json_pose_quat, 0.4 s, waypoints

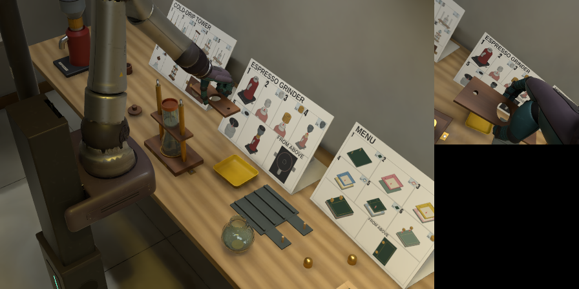R 483 118 328, 0 1 -100, 100 -1 0, 53, tips 15 10 124, 24 78 126, 7 78 125, -10 42 56, -22 41 51. Base. Camera -359 -1049 1377, 44 61 -65, 81 -59 0
{"arm": {"position": [0.483, 0.118, 0.328], "rotation": [0.002, -0.710, -0.704, -0.002], "gripper": 0.053, "thumb": [0.015, 0.010, 0.124], "index": [0.024, 0.078, 0.126], "middle": [0.007, 0.078, 0.125], "ring": [-0.010, 0.042, 0.056], "little": [-0.022, 0.041, 0.051]}, "base": [0.000, 0.000, 0.000]}

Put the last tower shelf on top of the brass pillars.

{"arm": {"position": [0.442, 0.231, 0.408], "rotation": [0.004, -0.708, -0.706, -0.001], "gripper": 0.038, "thumb": [0.017, 0.032, 0.121], "index": [0.023, 0.067, 0.123], "middle": [0.006, 0.067, 0.122], "little": [-0.021, 0.041, 0.051]}}
